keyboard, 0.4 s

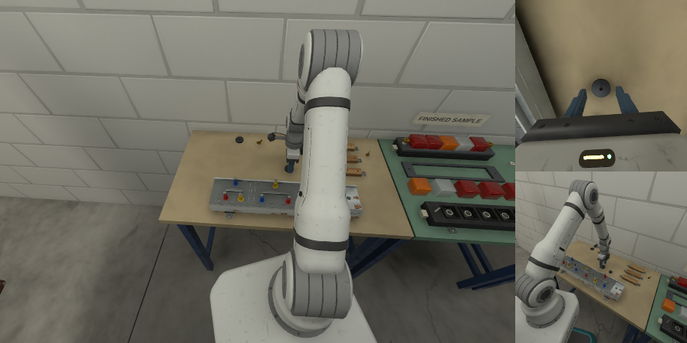R 137 715 604, 0 100 -1, 7 1 100, 55. Base. Head -15 52. Camera 747, 0 78 62, 100 0 0

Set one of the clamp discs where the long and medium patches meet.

> f14
